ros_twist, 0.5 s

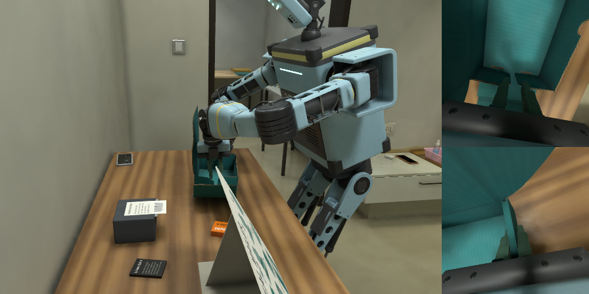R 397 -160 815, 48 -14 -87, -28 -96 -1, 9. L 433 63 859, -8 3 -100, -95 29 9, 24. Base. Camera 718 1097 1333, -26 -91 -33, -96 27 2

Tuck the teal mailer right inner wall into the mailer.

right_twist: {linear: {x: 0.001, y: 0.000, z: -0.038}, angular: {x: -0.01, y: 0.01, z: 0.00}}
right_gripper: {position: 0.007}
left_twist: {linear: {x: 0.001, y: -0.001, z: -0.001}, angular: {x: 0.01, y: 0.01, z: 0.00}}
left_gripper: {position: 0.024}
cmd_vel: {linear: {x: 0.000, y: 0.000}, angular: {z: 0.000}}
